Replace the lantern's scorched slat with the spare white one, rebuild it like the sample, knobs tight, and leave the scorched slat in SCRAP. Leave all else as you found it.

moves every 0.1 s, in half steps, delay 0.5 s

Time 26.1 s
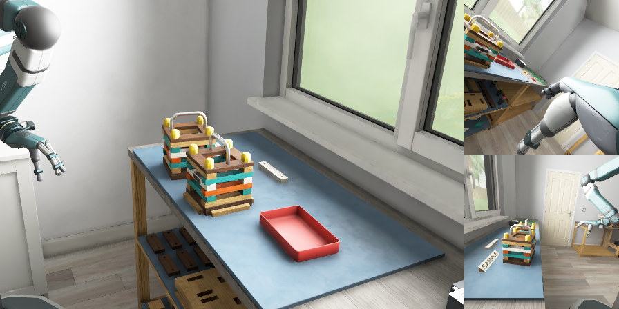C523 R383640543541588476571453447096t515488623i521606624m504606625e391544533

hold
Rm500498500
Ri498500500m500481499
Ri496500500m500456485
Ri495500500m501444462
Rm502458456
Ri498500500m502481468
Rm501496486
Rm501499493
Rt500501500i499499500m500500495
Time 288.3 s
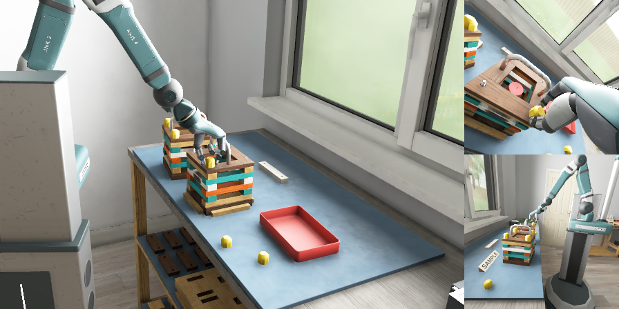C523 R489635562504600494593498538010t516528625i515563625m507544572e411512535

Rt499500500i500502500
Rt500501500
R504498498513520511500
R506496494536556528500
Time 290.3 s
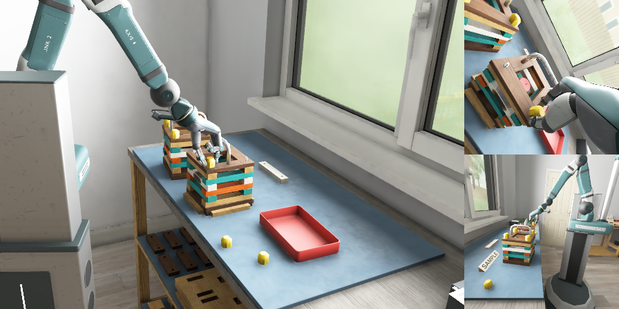C523 R489635562521595477576499565013t516526625i515565626m507544573e411512536

R497502490540550498500t500503500i500495500
R503500501482478501500t501506498i501497498
R503500510443426499500t501513496i501491496m500500497
R501498513431408490500t501518495i502486495
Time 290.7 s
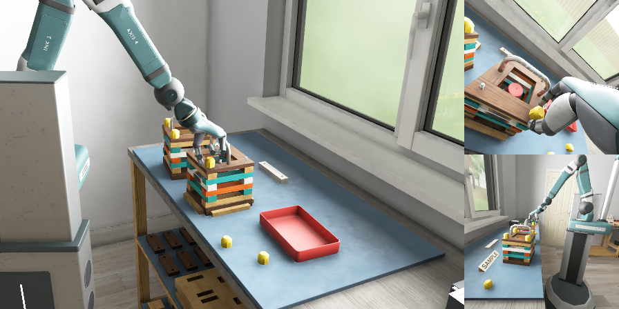C523 R489635562500600508598499518021t515522625i515572626m507544574e411512535

R497500511436404478500t500508498i501493499m500500499
R492502511438406466500t499499501i500501501m500500502
R494500506467448477500t498496501i500503501
R504498500513520511500t498495500i500504500
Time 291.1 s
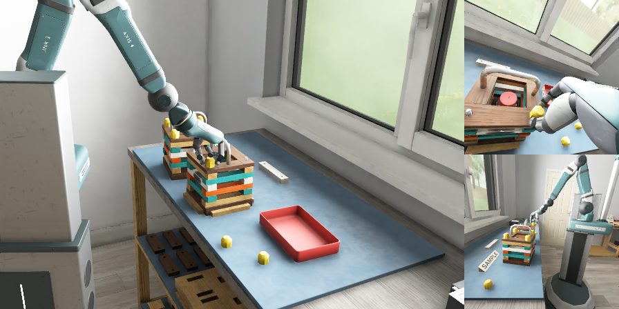C523 R489635562501598518600498503013t516527625i515565625m507544574e411512534

R508496493549574530500
R506496490563592527500t500499500i500503500
R500500488568594515500t499507500i499496500m499499501
R499502487571592504500t500507500i500490500
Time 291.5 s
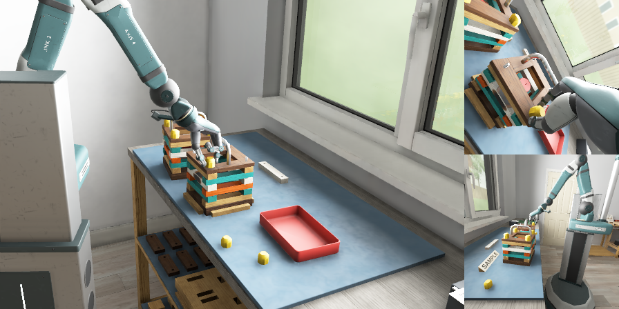C523 R489635562521595478576499565014t517526625i516566625m507544573e411512536

R500502491540550498500t500507500i500495500
R503500501482478501500t500503499
R503500510443426499500t501510498i501494498m500500499
R501498513432408489500t501515496i502487496m501500497
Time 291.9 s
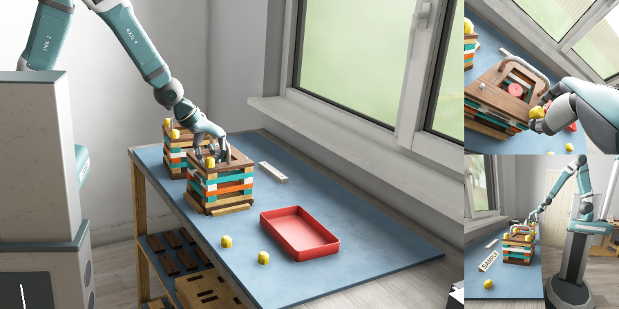C523 R489635562500600508598499517019t516523625i516570625m507544574e411512535

R497498511435404477500t500507498i501494498m500500498
R492500511438406466500t499499500i500502500m500500501
R491500509453428469500t499496500i500504500
R494500506477464483500t499495500i500506500
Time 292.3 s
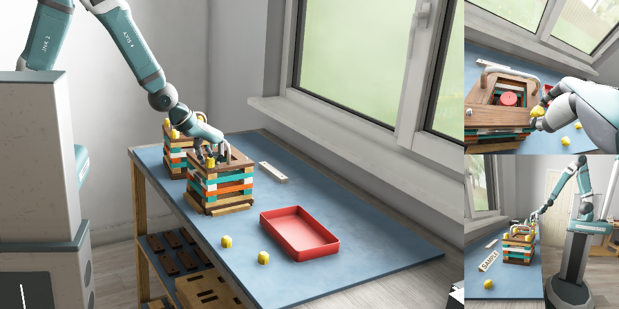C523 R489635562501598518600499503012t515527625i515565626m506543574e411512534

Rt499495500i500506500
Rt499498500i499503500
Rt499500500
hold
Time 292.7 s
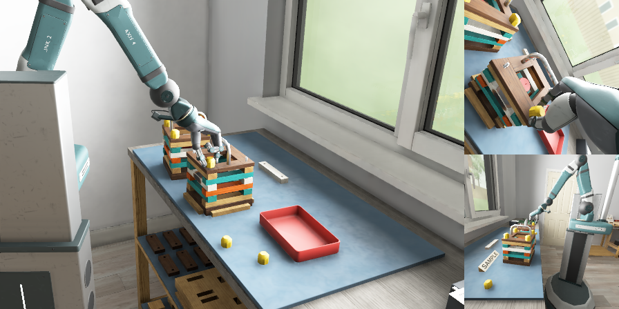C523 R489635562522595477575499566013t516527625i516565625m506543573e411512536

R502500499505506504500i500499500
R507498496524538519500
R510496492548572533500
R508496489560590531500
R505498488564594522500t500507500i500494500
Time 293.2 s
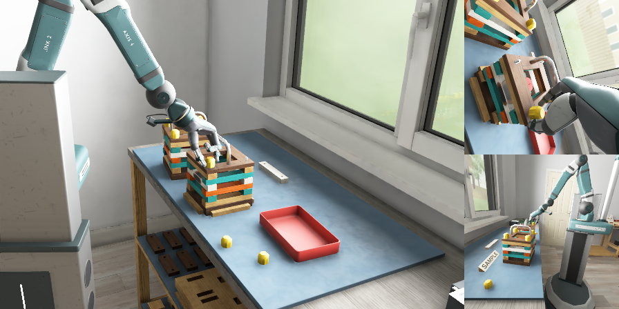C523 R489635562528592474569500573020t515522625i515571625m506543574e410512536

R499500487569594510500i500489500
R497502486562580500500t500507499i500492500
R502500495512516500500t501503499i500499499
R504500507457448501500t502509498i501493498m500500499
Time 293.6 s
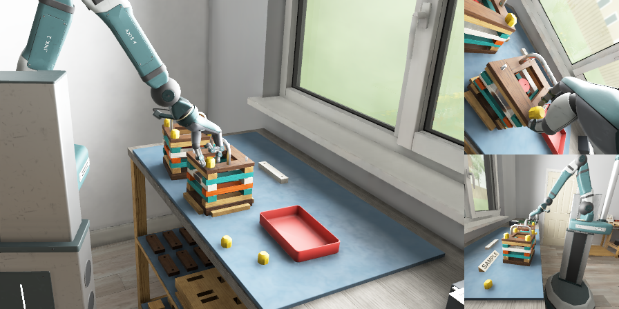C523 R489635562510598486586499551019t515523625i515570625m506543574e411512536

R502498512434414493500t502515496i502487496m500500497
R498498513434406484500t501514497i502488497m500500498
R492500511437406473500t499504499i500497499m500500501
R491502509446420468500t499498500i500503500
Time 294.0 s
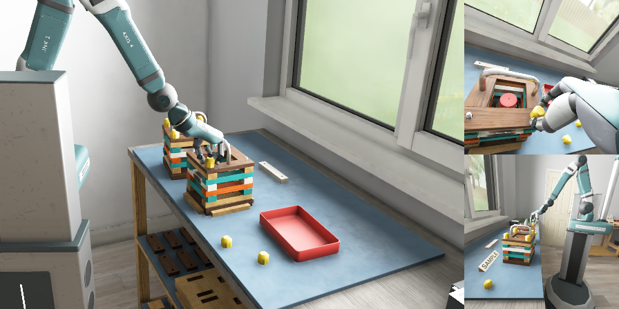C523 R489635562505595531599499486012t514527625i515565626m506543574e411512534

R499500503489482492500t498496500i499505500
R507496496533552523500t498495500i500505500
R509496491558588532500
R503500489565594523500t499508500i500495500
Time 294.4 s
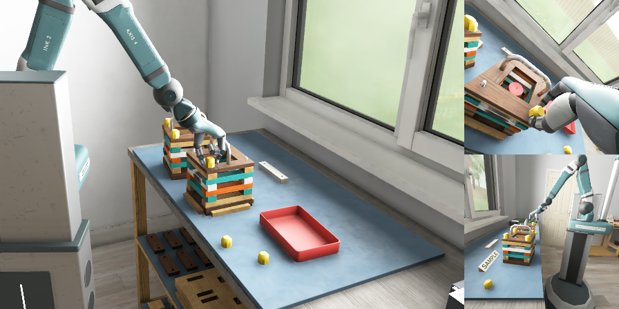C523 R489635562504600494593498538011t517528625i515564625m506543572e411512535

R498502488569594510500t500508500i500495500
R496502489562580500500i500495500
R503500496513516499500t501504499
R506498506459448500500t501509498i501491498m500500499
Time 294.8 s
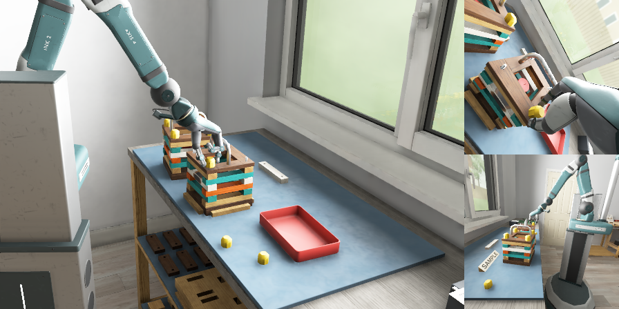C523 R489635562510598485586498551017t516524625i515568625m506543574e411512536

R502498512433414494500t501515496i502487496m500500497
R498500513432404485500t500512497i502490497m500500498
R494500510434404472500t499504499i500498499m500500501
R491502509442412465500t498498500i499503500
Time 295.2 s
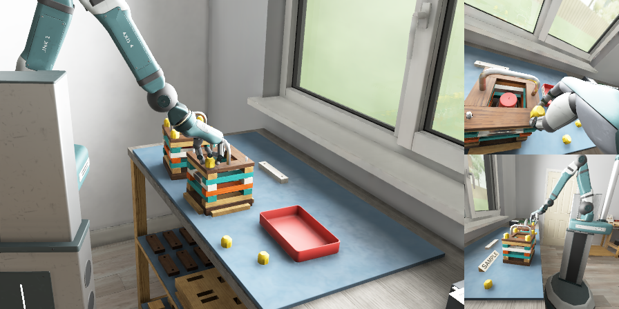C523 R489635562505595531599499486013t515527625i515567626m506543574e411512534

R494502506463446475500t497496500i499505500
R499500503487478489500t498494500i500506500
Rt499496499i500504500
Rt499499499
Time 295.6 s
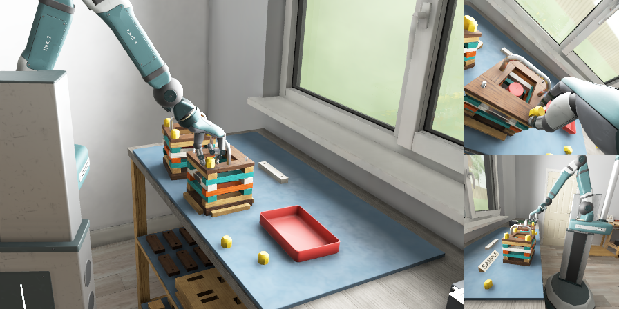C523 R489635562504600494593498537011t517528625i516564625m506544572e411512535

hold
Ri500499500
R502498499513520511500t500501500
R506496494536556528500
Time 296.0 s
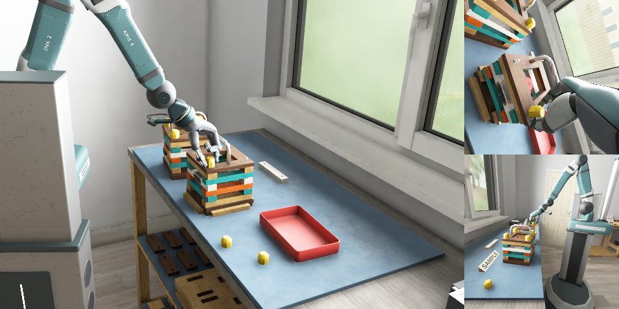C523 R489635562528592474569500572017t516524625i515569625m506544574e410512536

R509496491555584534500
R509498488563594527500
R502500487566594516500t500511500i500489500
R497502486571592504500t500504499i500496499
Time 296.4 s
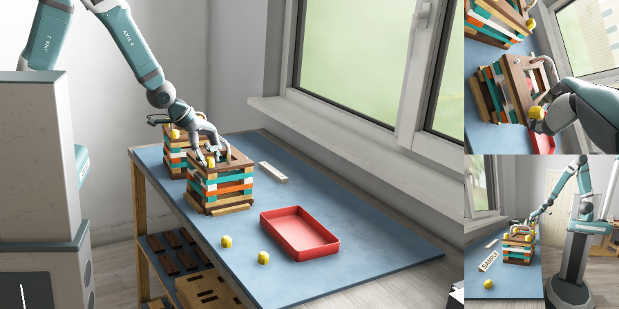C523 R489635562527593474570500571019t515523624i515570625m506543574e410512536

R497502490540550498500t501509498i501492498m500500498
R503500501482478501500t502513496i502488496m500500497
R505498509442426498500t502514496i502486496m500500497
R502496512432408489500t501515496i502485496m500500497
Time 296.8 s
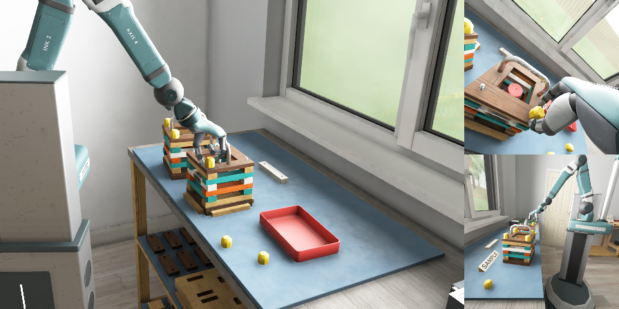C523 R489635562500600508598499517018t515524624i515570625m506543574e411512535

R497498511436406478500t500508498i501493498m500500499
R492500511438406466500t499500500i500501500m500500502
R495500507465446478500t499498500i500504500m500500502
R503496501513520511500t498498500i500503500
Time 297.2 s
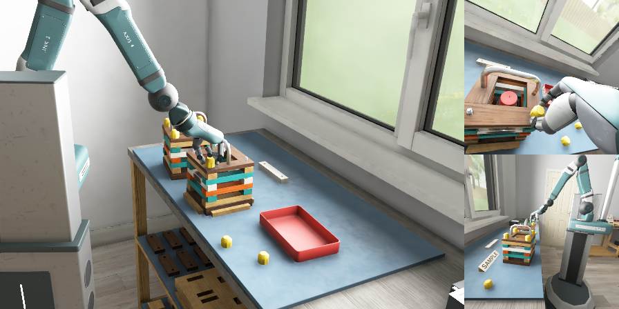C523 R489635562501598518600499503011t516528624i516564625m506544572e411512534

R508496493548574529500
R508496489563592527500
R500500488568594515500i500492501m500500502
R498502488571592504500t500505500i500498500
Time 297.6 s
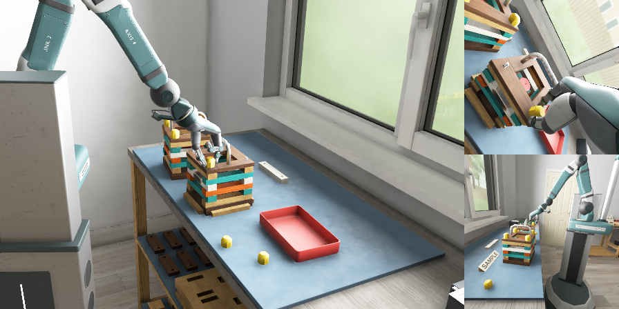C523 R489635562521595477576499565012t517527624i516565625m506544571e411512536

Rt500512498i500492498m500500499
R501500502482480501500t501517496i502488495m500500497
R503498510442426498500t501517495i502486495
R501498511432408489500t501517495i502485495m500500497
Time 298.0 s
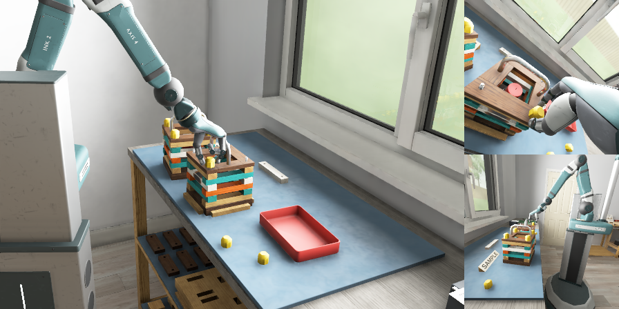C523 R489635562500600508598499518016t516525624i516567625m506544572e411512535

R497498511436406478500t500509498i501493498m500500499
R492500511438406466500t499500500i500501500m500500501
R491502509453426469500t499497500i500503500m500500502
R496502505477464483500t499497500i499504500
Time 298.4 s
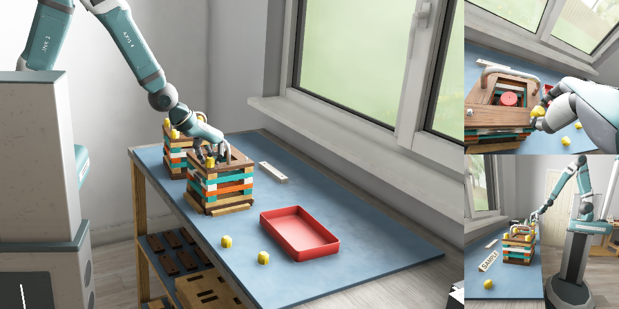C523 R489635562501598518600499503011t516528624i516564625m507544571e411512534

hold
Rt500499500
Rt500499500m500500501
Ri500501501m500500502
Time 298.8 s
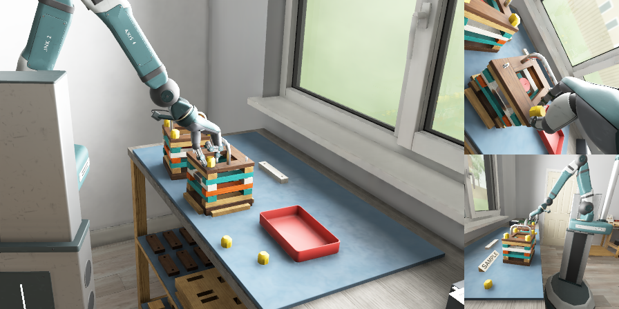C523 R489635562522595477575499566012t516528624i516565625m507544571e410512536

hold
hold
R500498500505506504500
R505496497524538519500t499499500m500500501
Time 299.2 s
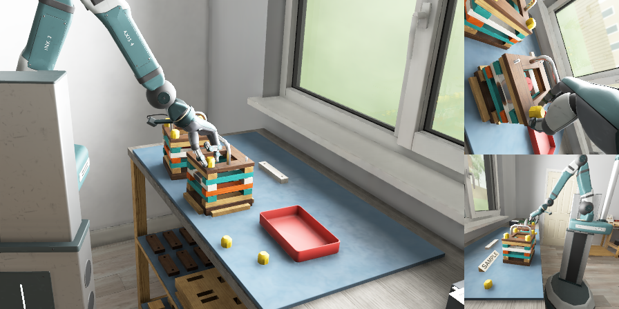C523 R489635562528592474569500572016t516525624i515568625m507544572e410512536

R510496492547572531500
R508498489560590531500
R505500488564594522500t500506500i500494500
R499500487569592510500t500510500
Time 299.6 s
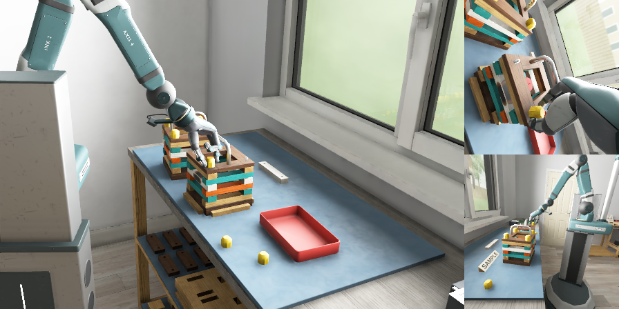C523 R489635562528592474569500572017t516525624i515569626m507544573e410512536

R497502486562578500500t500505500i500493500
R500500496512516500500t500501500i500495499
R504500507458448502500t501507498i502489497m500500498
R502500512435414494500t502515495i503484494m500500497
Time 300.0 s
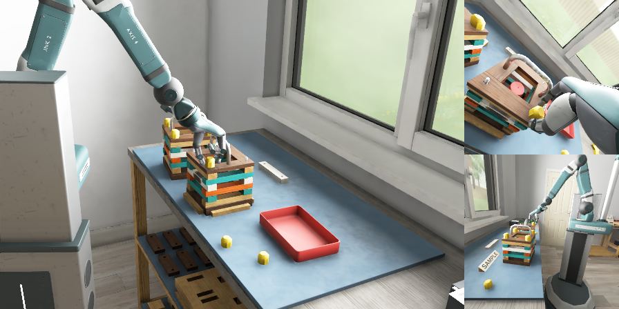C523 R489635562501600502597498526017t515524624i515569626m507544574e411512535

R498500513434406484500t501513496i502487496
R492500511436406471500t500504499i500497499m500500501
R491500509448420467500t499498501i499503501
R498500501490484494500t499496501i499505501m500500502
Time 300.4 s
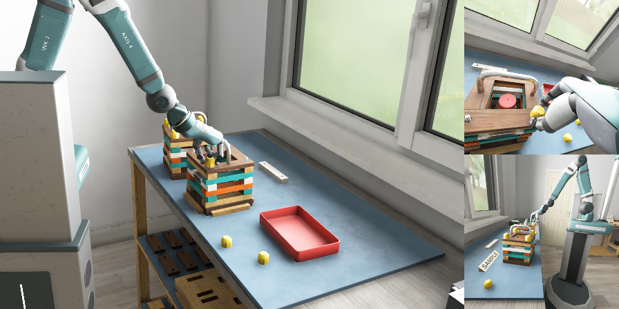C523 R489635562502597524600499495012t515527625i515565626m507544574e411512534

R506498494534552525500t499494500i499506500
R509498491558586530500i500506500
R504498491564594522500t501509499i501492499m499500501
R499500487569594510500t501508500i501493500
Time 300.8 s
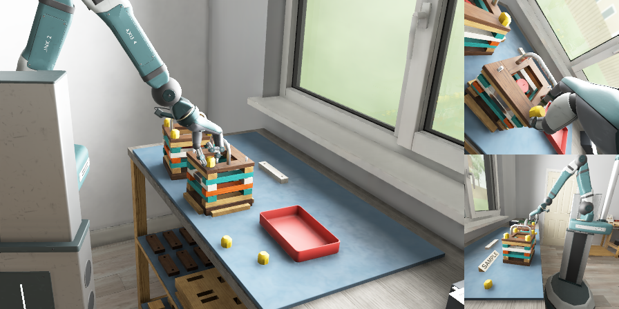C523 R489635562517597480580498560011t515527624i515564625m507544572e411512536

R497502486562580500500i500493500
R500500496513516499500t500503499i500496499
R504500507457448501500t500510497i501489496m500500498
R502498512434414495500t500513496i502486495m500500497
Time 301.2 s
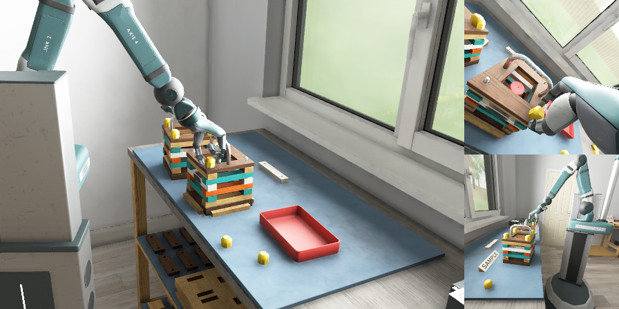C523 R489635562501600502596499526020t514522625i515570626m507544574e411512535

R497500511432406485500t499508498i501493498m500500498
R492500511436404471500t498502499i500499500m500500501
R490500510444412465500t499498500i500503501
R491500509466446475500t498496500i500505500m500500502
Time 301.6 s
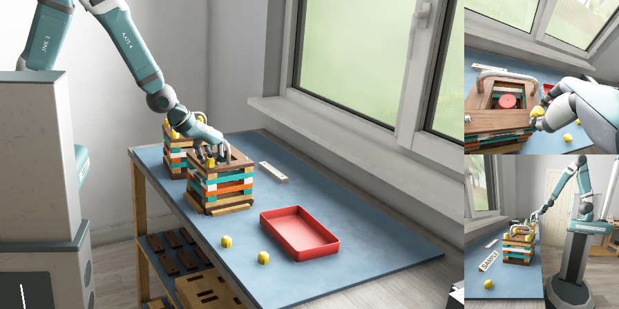C523 R489635562503597524600498495013t516527625i515565626m506544574e411512534

R497500504488480491500t499495500i500506500
Rt498495500i500506500
Rt499499500i500503500
Rt499501500i500500499
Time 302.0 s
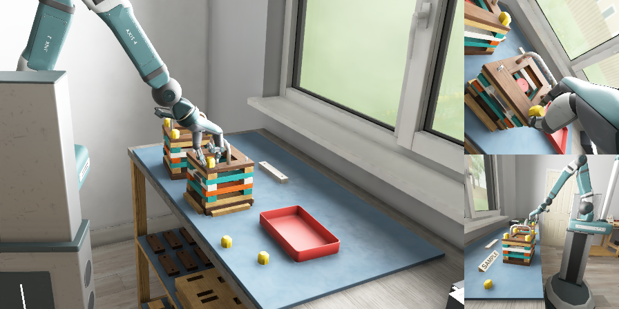C523 R489635562517596480580499561012t517527624i515565626m506544573e411512536

R498500501500500500500i500499500
R500500500t499500500i500501500
Rt500499500
R502500499508514507500
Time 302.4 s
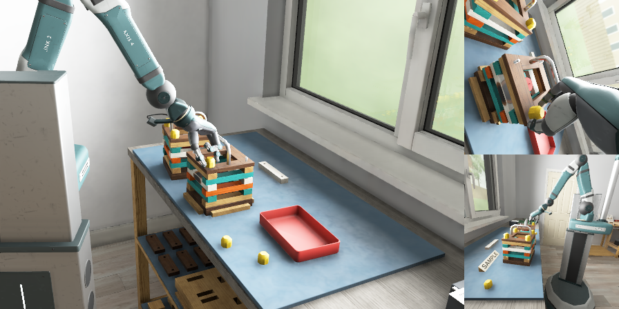C523 R489635562528592474569500573021t516522625i515571626m506544574e410512536

R505498497525536516500
R506498494536552524500
R507500492537558525500
R506500494528546519500t500512500i500488500
R504500498514524508500t500504499i500496499m500500499
Rt500504500i500496500m500499500
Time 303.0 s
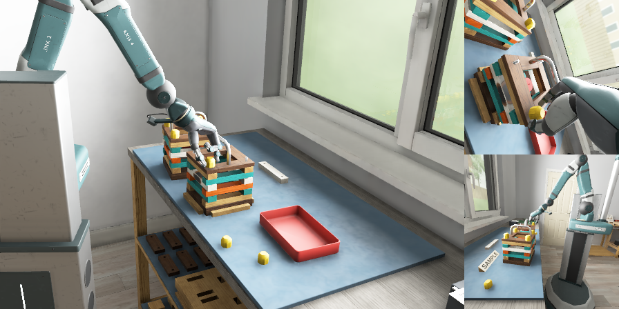C523 R489635562525593475571499570021t515522625i515572626m506544574e410512536

R502498499500500500500t500502499i500498499m500499500
Rt500507499i500493499m500500499
Rt501511498i501489498m500500497
Rt501513497i501489497m500500497
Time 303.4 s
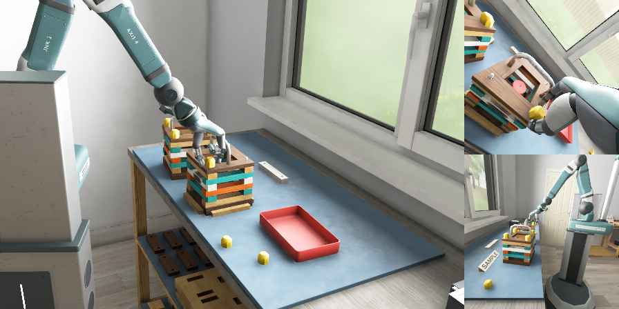C523 R489635562503600493592500538018t515524625i515570626m506544574e411512536

Rm500500497
Rm500500497
Rm500500497
Rm500500497
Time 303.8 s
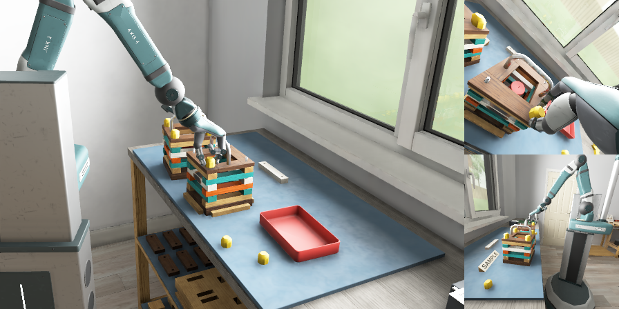C523 R489635562502600495594500535012t515526625i515564625m506543574e411512535

hold
R500498500m500500497
hold
R500494500m500500497
R500492500
R500492500
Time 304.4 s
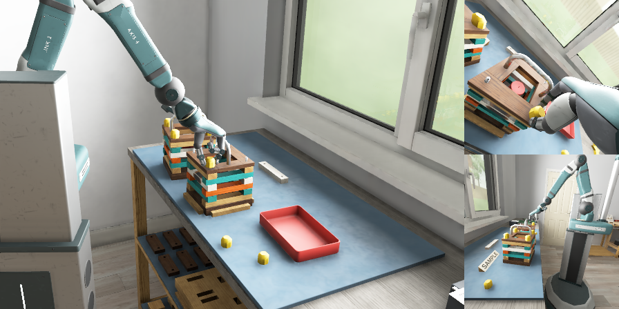C523 R489635562502600495593500536011t515527625i515563625m506543568e411512535

Rm500501498
R499494498
hold
hold
R500482500
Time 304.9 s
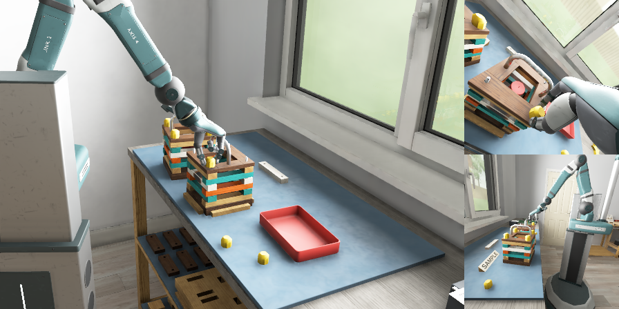C523 R489635562502600495593500536011t515527625i515563625m506543564e411512535

R501466497
R508480477500506500500
R517508456500512500500
R525538441500516500500
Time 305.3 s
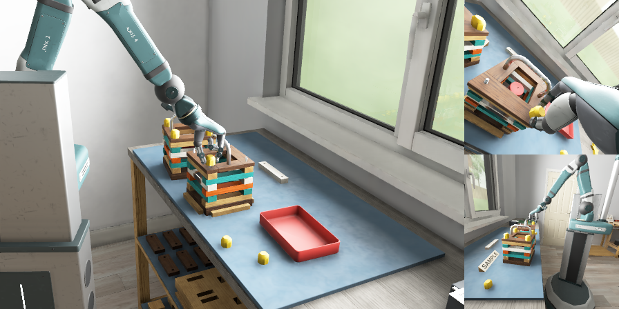C523 R489634562502600495593500536011t515528624i515563625m506544563e410512535

R525558429500518500500
R522566424500520500500
R519568423500520500500
R516572430500518500500
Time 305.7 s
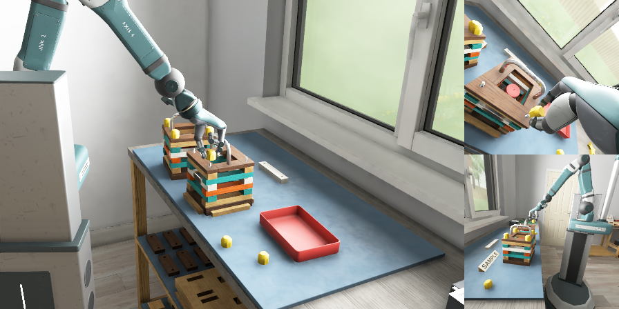C523 R490629560502600495594500534011t515528624i515563625m506544563e407511534

R512580439499514498500
R507586459499508498500
R504588477500504500500
R501574490
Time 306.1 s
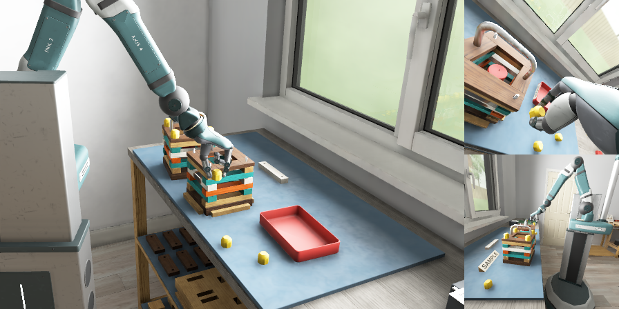C523 R495640547501600495598500521011t515528624i515563625m506544563e418515532

R500556496t500511497m500501500
R499538498
R497526499t500508498i502492498
R500512500500500500500t500503500i500497500m500499500
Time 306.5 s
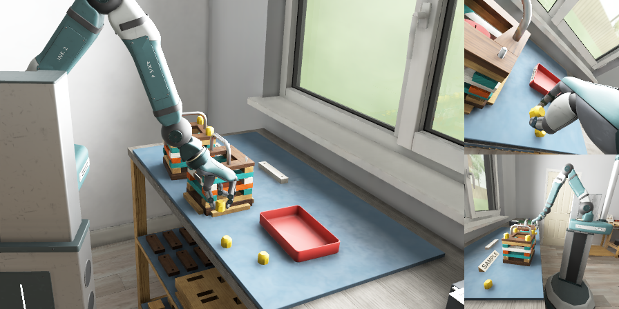C523 R498657535501600495599500511011t515528624i515563625m506544563e434524529

R500502500t501499500i500501500
Rt501497500i500503500
Rt501495500i500505500
Rt500493500i500509500m500499505
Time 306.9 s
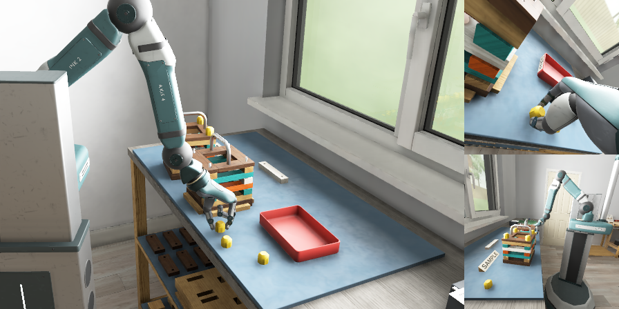C523 R498670534500600495600500510011t515528624i515563625m506545562e445533529

R500500500t500495500i500507500m500500507
Rt500498500i500504500m500501507
Rm500500506
Rm500500505
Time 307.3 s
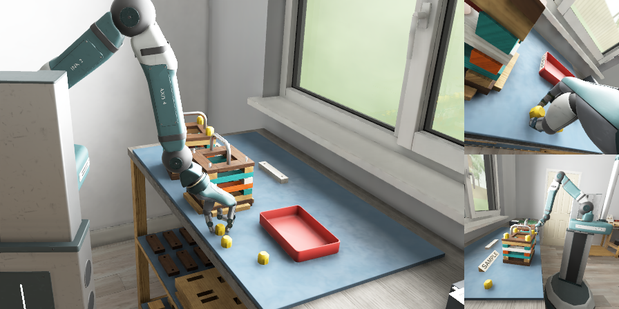C523 R498672534500600495600500510014t515526625i515565625m506544562e446534529

hold
hold
Rm500500501
hold
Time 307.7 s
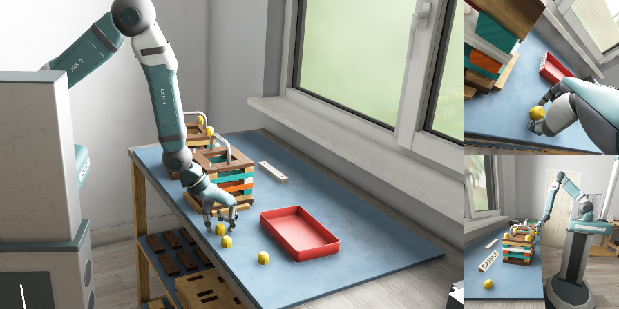C523 R498672534500600495600500510024t515520624i515573625m506544569e446534529

hold
R500480500
R500456500
R500432500
R500414500
R499404503
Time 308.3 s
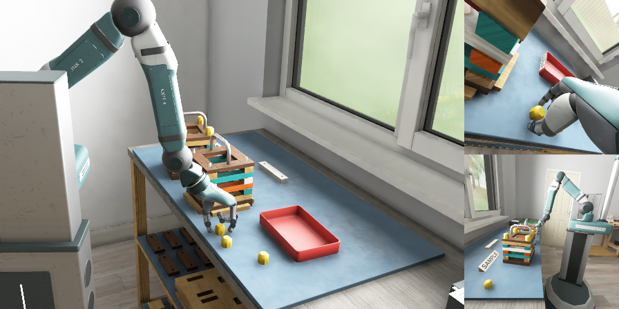C523 R498672534500600495600500510023t515520625i515573626m506544574e446534529

R499400507500498500500
R502404520500496500500
R506410536500492500500
R507422555501488502500
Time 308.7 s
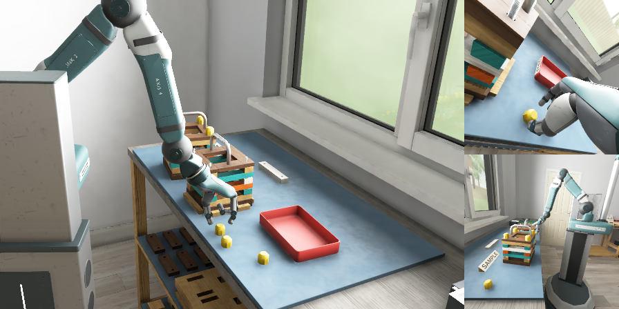C523 R498663534501600495600500510023t515520625i515573626m506544574e440528529

R507432571501486502500
R504440582503484501500
R501446589503482501500
R497448591503482501500
